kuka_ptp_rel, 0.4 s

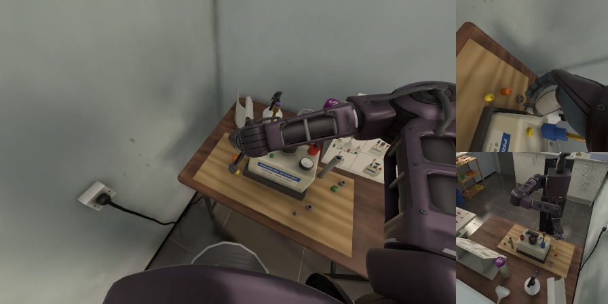R joints 99 26 -111 125 43 -71 63, 453 2 179, 23 -28 -93, 73 68 -2, 12, tips 13 27 104, 20 52 105, 6 52 105, -8 34 56, -18 33 50. Torso joints 641. Base. Camera 125 8 604, 59 8 -80, 12 -99 0

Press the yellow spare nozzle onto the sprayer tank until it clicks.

PTP_REL {A1 -5.32, A2 -8.47, A3 -11.50, A4 -7.34, A5 -10.63, A6 0.96, A7 12.89}
GRIP(12.1)
